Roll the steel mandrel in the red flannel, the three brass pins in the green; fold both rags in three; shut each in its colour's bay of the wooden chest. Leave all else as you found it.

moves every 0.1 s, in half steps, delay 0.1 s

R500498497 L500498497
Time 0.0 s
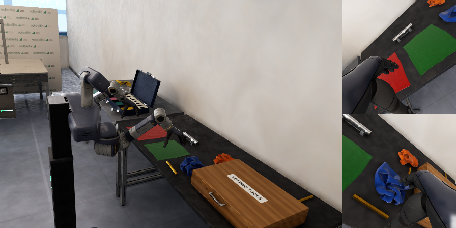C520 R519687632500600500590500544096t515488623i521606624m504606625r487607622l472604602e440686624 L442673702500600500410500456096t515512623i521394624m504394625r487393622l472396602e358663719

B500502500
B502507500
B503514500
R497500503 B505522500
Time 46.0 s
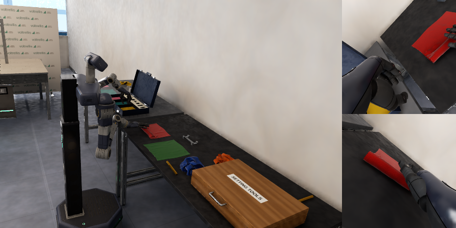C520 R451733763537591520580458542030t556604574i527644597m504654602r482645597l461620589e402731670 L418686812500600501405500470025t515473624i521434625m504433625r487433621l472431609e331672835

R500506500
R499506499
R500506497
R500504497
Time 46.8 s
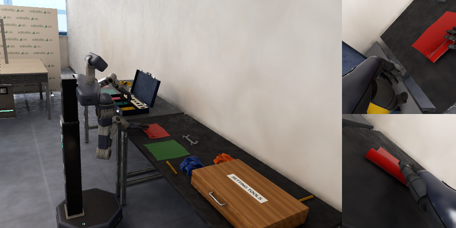C520 R451735763537591520580458542030t556604574i527644597m504654602r482645597l461620589e403731669 L418686812500600501405500470025t515473624i521434625m504433625r487433621l472431609e331672835

R500506497
R500504497
R499504499
R499506499
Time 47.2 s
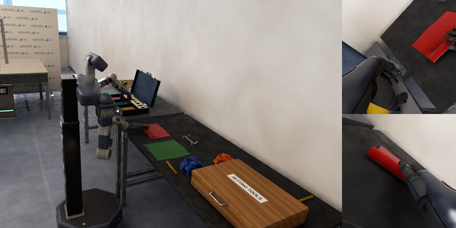C520 R451737763537591520580458542030t556604574i527644597m504654602r482645597l461620589e403731669 L418686812500600501405500470025t515473624i521434625m504433625r487433621l472431609e331671835

R500506497
R500504497
R499504499
hold
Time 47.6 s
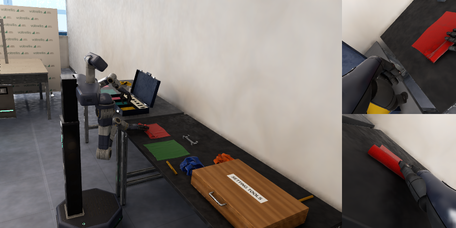C520 R451738763537591520580458542030t556604574i527644597m504654602r482645597l461620589e404731668 L418686812500600501405500470025t515473624i521434625m504433625r487433621l472431609e331672835

R500500497499500499500
hold
hold
hold
R499502499
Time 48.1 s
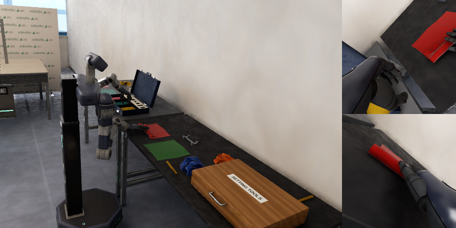C520 R451738763538591519580458542030t556604574i527644597m504654602r482645597l461620589e404731668 L418686812500600501405500470025t515473624i521434625m504433625r487433621l472431609e331672835

hold
R500502497
R500502497
Ri500500499
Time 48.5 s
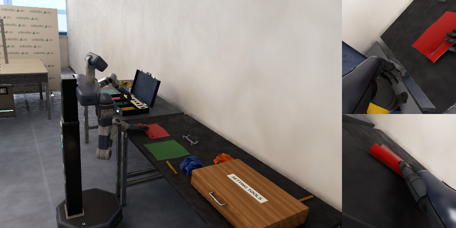C520 R451739763538591519580458542030t556604574i527644596m504654602r482645597l461620589e404731668 L418686812500600501405500470025t515473624i521434625m504433625r487433621l472431609e331672835

R503502500i500499499
R509504502i500499499
R513504503i500499499
R514504505i500499499
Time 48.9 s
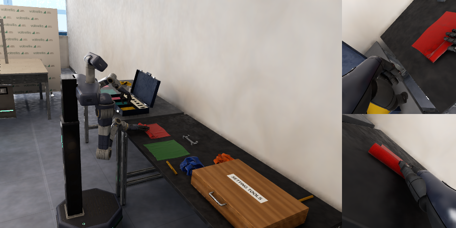C520 R452739764538590520580457542030t556604574i527644596m504654602r482645597l461620589e403731669 L418686812500600501405500470025t515473624i521434625m504433625r487433621l472431609e331672835

R516506506i500499498l499503497
R516506506i500500497l499503496
R516504506i500501496l499503496
R514502505i500501500l500501497
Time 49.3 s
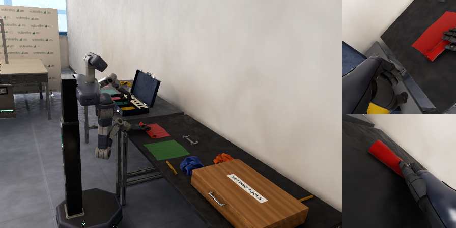C520 R456740766538591519580458542030t556604574i527644594m504654602r482645597l460624583e402731672 L418686812500600501405500470025t515473624i521434625m504433625r487433621l472431609e331672835

R514502505i500501501l500499500
R514502505i500499502l500498501
R513502506i500498502l500498502
R513504506l500497503
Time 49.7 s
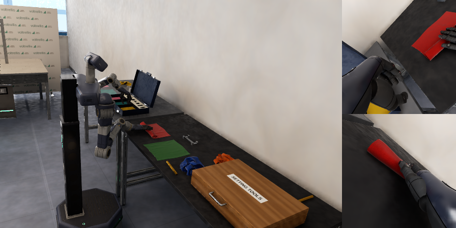C520 R459740768538591519580458542030t556604574i527644596m504654602r482645597l460624582e400731674 L418686812500600501405500470025t515473624i521434625m504433625r487433621l472431609e331671835

R514504505l501497504
R514504505
R516506506t500499502l501496505
R517506505l500498504
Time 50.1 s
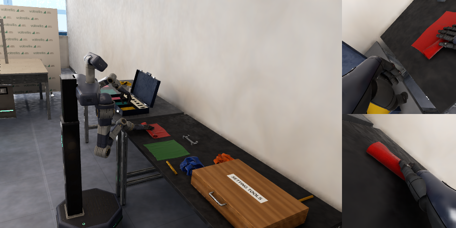C520 R462740770538590520580457542029t556605573i527643596m504654602r482645597l461622585e399731677 L418686812500600501405500470025t515473624i521434625m504433625r487433621l472431609e331671835

R517506505
R516506506l500500501
R516508506t500498503l500499501
R517508505
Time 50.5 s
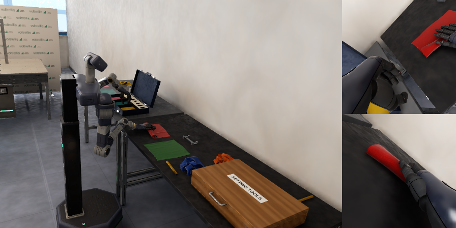C520 R466740771539590520580456542029t556605573i527643596m504654602r482645597l460622586e398731680 L418686812500600501405500470025t515473624i521434625m504433625r487433621l472431609e331671835

R517510505t500498503l500499501
R517512505t500498504l501498501
R517512505
R516510506l501499500
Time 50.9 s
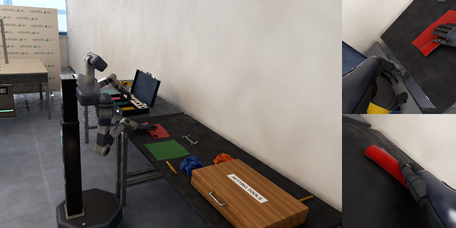C520 R469739773539590521579456542028t555605573i527643596m504654602r482645597l461620589e398730683 L418686812500600501405500470025t515473624i521434625m504433625r487433621l472431609e331672835

R513512503l500503495
Rt502497504l499504493
Rl499505492
Rt502496505l499504491
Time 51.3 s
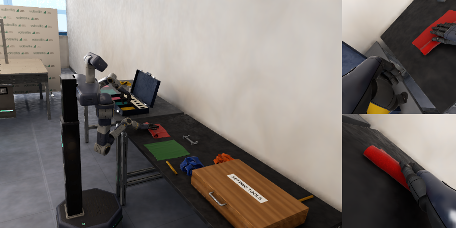C520 R471740774538590521580456541028t554605573i527643596m504654602r482645597l461622587e397730685 L418686812500600501405500470025t515473624i521434625m504433625r487433621l472431609e331672835

Rt502496505l500500499
Rt503496505l500499500
Rt503495505l500499503
Rt503495505l500500501
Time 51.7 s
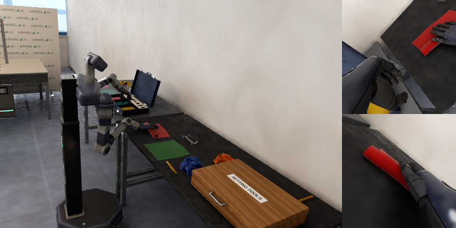C520 R471739774538590521580456541029t555605573i527643596m504654602r482645597l460623585e397730685 L418686812500600501405500470025t515473624i521434625m504433625r487433621l472431609e331671835

hold
Rt502496506
Rt505495505l500499501
Rt505495505l499502497
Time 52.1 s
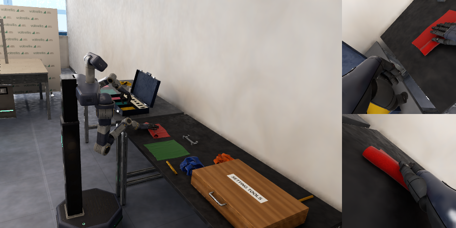C520 R471739774538590522580456541029t555604574i527643596m504654602r482645597l461620589e397730685 L418686812500600501405500470025t515473624i521434625m504433625r487433621l472431609e331672835

Rt502496505
Rt504495505
hold
hold
Rt502496506
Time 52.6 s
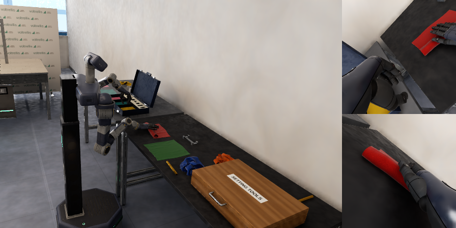C520 R471739774538590522580456541030t556603574i527643596m504654602r482645597l460620588e397730685 L418686812500600501405500470025t515473624i521434625m504433625r487433621l472431609e331672835

Rt500497506
Rt499497506
Rt501495506
Rt502495506
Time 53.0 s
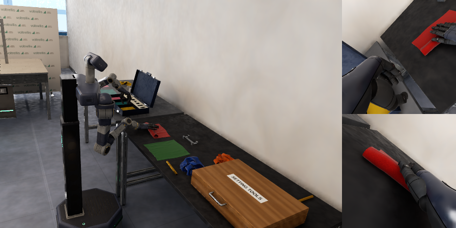C520 R471739774538590522580456541029t555604574i527643596m504654602r482645597l460621588e397730685 L418686812500600501405500470025t515473624i521434625m504433625r487433621l472431609e331672835

Rt504495505
Rt502496505
hold
hold
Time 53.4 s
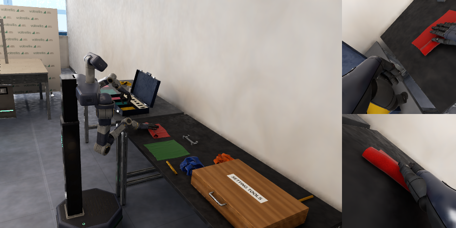C520 R471739774538590522580456541030t555604575i527643596m504654602r482645597l460621588e397730685 L418686812500600501405500470025t515473624i521434625m504433625r487433621l472431609e331671835

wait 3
R501514496t501497505
R507512498
R514510502
R517508502t501496505
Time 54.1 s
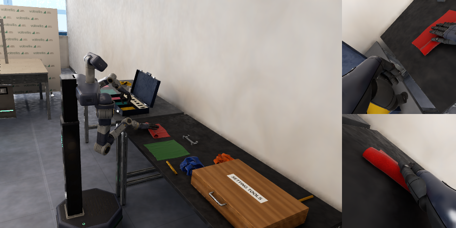C520 R472739775538590521580456541030t555604575i527643596m504654602r482645597l460621588e397730686 L418686812500600501405500470025t515473624i521434625m504433625r487433621l472431609e331671835

R517508502t502496504
R517508502t502496504l500499501
R516508503t503497503l500502497
R513508503t503497502
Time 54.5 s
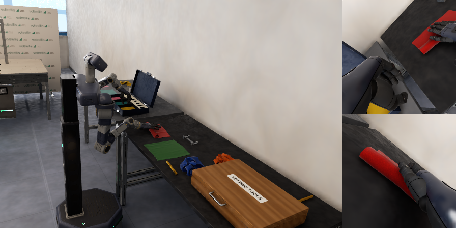C520 R476739776538590521580457542031t555602577i527643596m504654602r482645597l461619590e397729690 L418686812500600501405500470025t515473624i521434625m504433625r487433621l472431609e331671835

R516508503t502498502
R516508503t501498501
R516506503t504498501
R516506503
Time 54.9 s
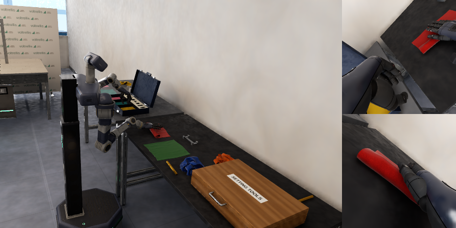C520 R479739777537591520580457542031t556602576i527643596m504654602r482645597l461621588e397728693 L418686812500600501405500470025t515473624i521434625m504433625r487433621l472431609e331671835

R513506503t500500501
R513506503t501499500
R514504505t499500500
R514504505t499500499
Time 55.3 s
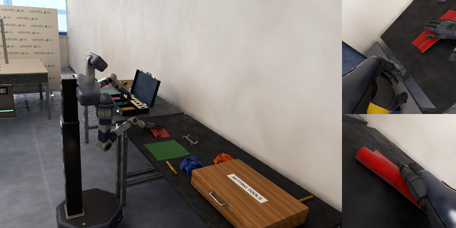C520 R483739779537591520580458542031t556602576i527643596m504654602r482645597l461621588e398727697 L418686812500600501405500470025t515473624i521434625m504433625r487433621l472431609e331671835

R513504503
R513504503t499500499
R514504505t497501500
R516504503t495502501
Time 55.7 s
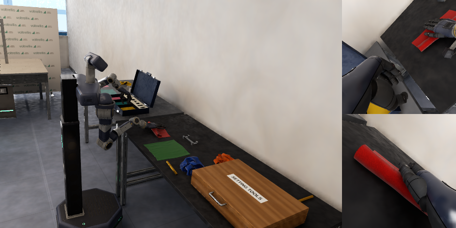C520 R486739780537591520580458542030t554603574i527643596m504654602r482645597l461621588e399726699 L418686812500600501405500470025t515473624i521434625m504433625r487433621l472431609e331671835

R514504505
R516504503
R516506503t501500500
R514506502t501500499
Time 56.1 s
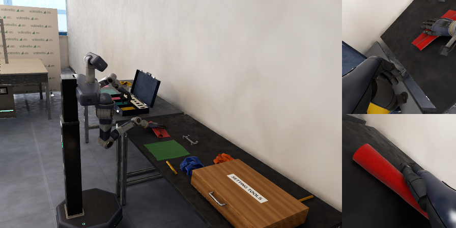C520 R489739781537591520580458542028t550605575i527643596m504654602r482645597l461621588e400725702 L418686812500600501405500470025t515473624i521434625m504433625r487433621l472431609e331671835

R516506501
R517508502
R516508503l500499501
R516506503l499502497
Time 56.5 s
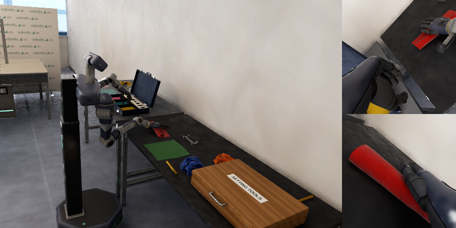C520 R493739783537591520580458542028t551605574i527643596m504654602r482645597l461621588e401724705 L418686812500600501405500470025t515473624i521434625m504433625r487433621l472431609e331671835

R516506503
R516506503
R513506503
R507506501
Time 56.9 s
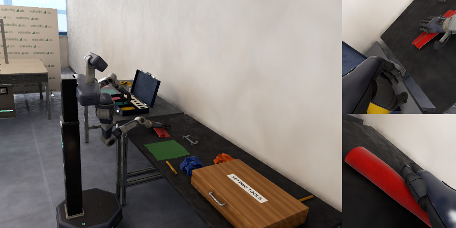C520 R496739784537591520580458542028t551605574i527643596m504654602r482645597l460621588e403722708 L418686812500600501405500470025t515473624i521434625m504433625r487433621l472431609e331671835

Rl500502497
hold
hold
Rt500499501
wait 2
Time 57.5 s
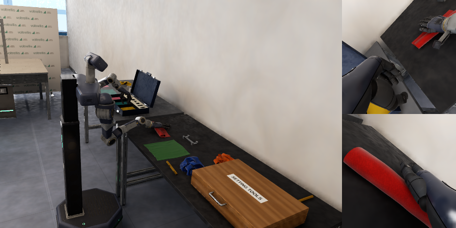C520 R497739784537591520580458542028t550605574i527643596m504654602r482645597l461620588e403722708 L418686812500600501405500470025t515473624i521434625m504433625r487433621l472431609e331671835

Rt499500500
Rt499501500
hold
hold
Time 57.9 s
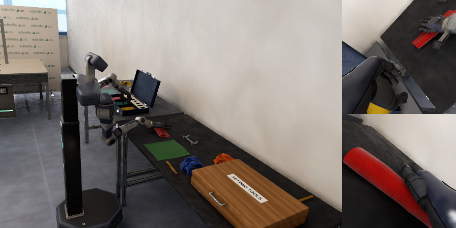C520 R496739784537591520580458542028t549605575i527643596m504654602r482645597l461620588e403722708 L418686812500600501405500470025t515473624i521434625m504433625r487433621l472431609e331671835

Rt502499499
R500496497500500500500
R498486496500502500500
R497480495500504497500
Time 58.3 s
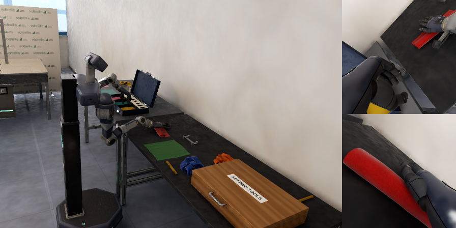C520 R496738784537591519581459542029t551605574i527643596m504654602r482645597l461620588e403722709 L418686812500600501405500470025t515473624i521434625m504433625r487433621l472431609e331671835

R491478492500504497500t503500500
R484482488499504499500t504500501
R469490483500504500500
R458496478500504500500
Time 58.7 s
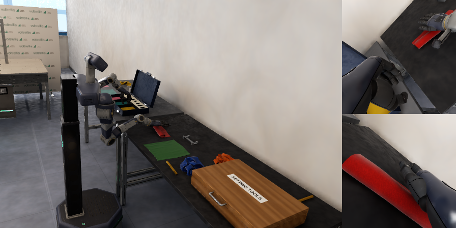C520 R493734782538591518582458539029t555604574i527643596m504654602r482645597l461621588e401723707 L418686812500600501405500470025t515473624i521434625m504433625r487433621l472431609e331671835

R452498473500504500500t501500500
R447498472500504500500
R445500472500506500500
R449502473
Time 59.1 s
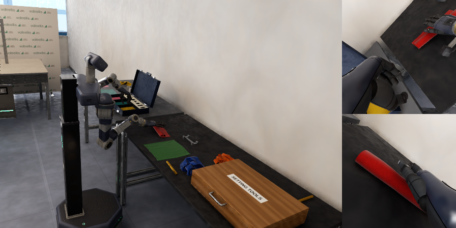C520 R481734776539590517583457536030t557604574i527643596m504654602r482645597l461621588e397727697 L418686812500600501405500470025t515473624i521434625m504433625r487433621l472431609e331671835

R458506476500504500500t499500500
R466512481500504500500t498501500
R477518487499504501500t499500500
R487520491
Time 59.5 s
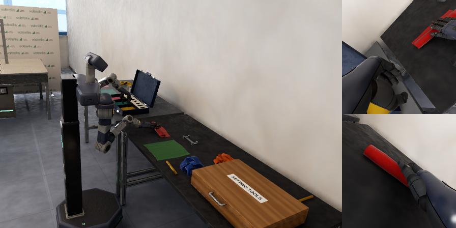C520 R474737773540590516584457534029t556604574i527643596m504654602r482645597l461621588e397729689 L418686812500600501405500470025t515473624i521434625m504433625r487433621l472431609e331671835

R494512495
hold
hold
R500502497i500499502
hold
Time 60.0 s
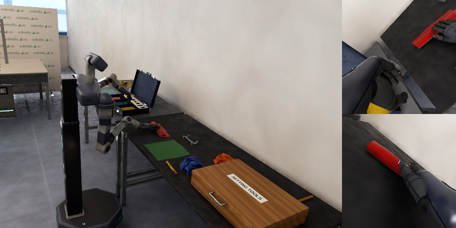C520 R473738772540590515584457534030t556604574i527644595m504654602r482645597l461621588e397729688 L418686812500600501405500470025t515473624i521434625m504433625r487433621l472431609e331671835

R500504497
Ri500498503
R501502499l500499501
R507502501i500497504r500498502l499502497
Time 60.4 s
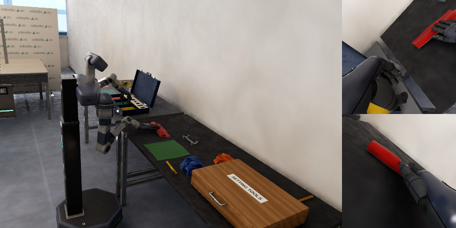C520 R473739772540590515584457534031t556604574i527645595m504654602r482646596l461621588e397729688 L418686812500600501405500470025t515473624i521434625m504433625r487433621l472431609e331671835

R514504505
R517504505
R517504505i500498502
R517504505
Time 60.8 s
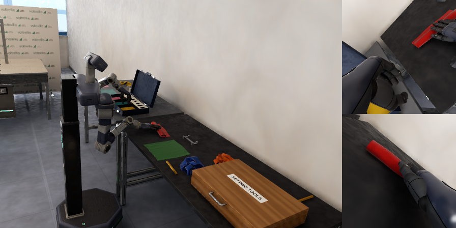C520 R476739773540590515584457534031t556604574i527644596m504654602r482645598l460621588e397729691 L418686812500600501405500470025t515473624i521434625m504433625r487433621l472431609e331671835

R519504506i500497502l500502497
R519504506i500497503r500501500l500500499
R517504505i500498502l500500499
R517506505l500500498
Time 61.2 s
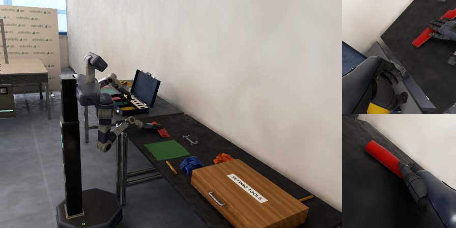C520 R480739775540590515584457534029t556604574i527642598m504654602r482645597l460623586e398728695 L418686812500600501405500470025t515473624i521434625m504433625r487433621l472431609e331671835

R519506506r500501499l500500498
R519504506i500501499r500501498l500500498
R517504505i500502498l500501496
R517502505l499501495
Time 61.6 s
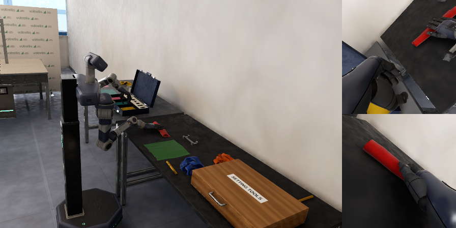C520 R485739776540590515584457534029t556604574i527642598m504654602r482645597l460624585e399727698 L418686812500600501405500470025t515473624i521434625m504433625r487433621l472431609e331671835

R517502505l499502494
R517502505l500500501
R519504506t499500501
R519506506l501497505
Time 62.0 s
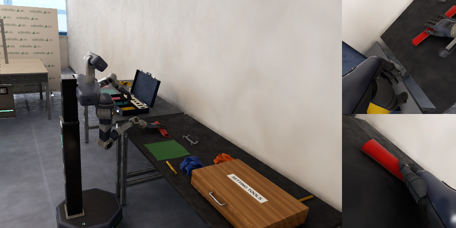C520 R488739778540590516584457534030t556604573i527643597m504654602r482644599l460625581e400725701 L418686812500600501405500470025t515473624i521434625m504433625r487433621l472431609e331671835

R519506506r500502497
R520506505r500503495
R519508503t500499503r500502496l500500501
R519508503t500498504r500502497l500500501
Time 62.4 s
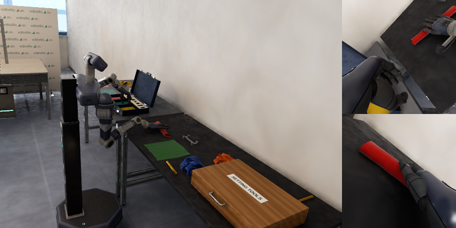C520 R492739780540590516584457533028t555605572i527643597m504654602r483644599l460622585e401724704 L418686812500600501405500470025t515473624i521434625m504433625r487433621l472431609e331671835

R520508505
R519508503t501497504
R519508503t500497504
R519508503t500497505r500503497
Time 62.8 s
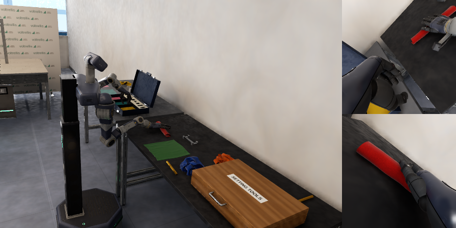C520 R496739781540590517584457533028t555605572i527643597m504654602r483643601l460623586e403723707 L418686812500600501405500470025t515473624i521434625m504433625r487433621l472431609e331671835

R517508505t501497505
R517508505
R519510503r499502497
R519510503t501497504r499501499
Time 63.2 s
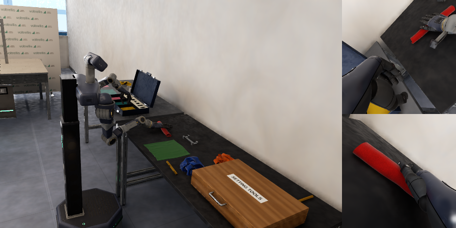C520 R500739783540590517584457533029t555604575i527643597m504654602r483645597l460623586e405721710 L418686812500600501405500470025t515473624i521434625m504433625r487433621l472431609e331671835

R519510503t502497504
R519508503r500499501
R519508503r500500499
R519510503r500500499
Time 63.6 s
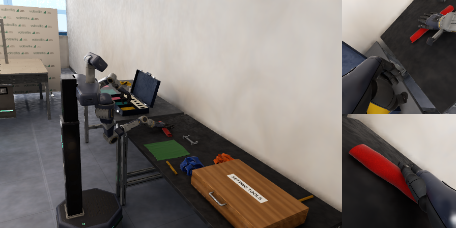C520 R504738784540590517584457533030t556603576i527643597m504654602r482646597l460623586e407720712 L418686812500600501405500470025t515473624i521434625m504433625r487433621l472431609e331671835

R517508505t503498501r500499500
R517506505r500499501
R517506505t503498501
R514506505t502499500
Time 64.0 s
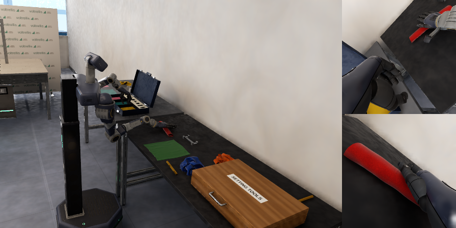C520 R509739786539591516584458533031t556603576i527643597m504654602r482645597l460623586e410717716 L418686812500600501405500470025t515473624i521434625m504433625r487433621l472431609e331671835

R514504505
R516504506
R514504505499500499500
R509504502t501500500
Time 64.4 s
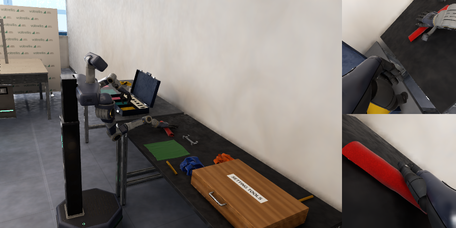C520 R512739787539591516584458533031t557603576i527643597m504654602r482645597l460623586e413716718 L418686812500600501405500470025t515473624i521434625m504433625r487433621l472431609e331671835

R503504500
hold
Rt499501500
hold
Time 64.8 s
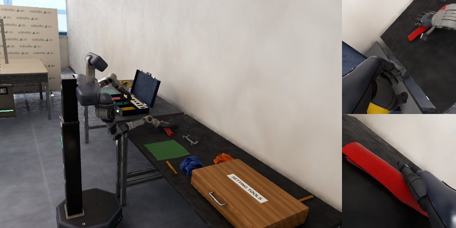C520 R513739788540590516584457533031t557603575i527643597m504654602r482645597l460623586e413715718 L418686812500600501405500470025t515473624i521434625m504433625r487433621l472431609e331671835

R500496497500500500500t500500499
R500484497t498501500
R500470497499500499500t498501500
R496452496499500501500t498501500
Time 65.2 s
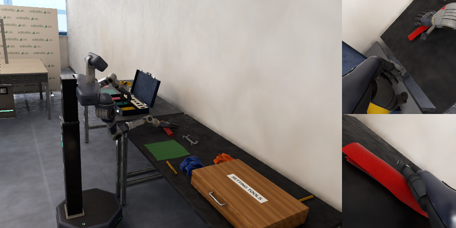C520 R513738788539591516584458533031t558603574i527643597m504654602r482645597l460623586e413715718 L418686812500600501405500470025t515473624i521434625m504433625r487433621l472431609e331671835

R491440492498498506500
R482438487495496509500t501500500
R475442477495496512500t499500500
R469446472495498512500t499500500
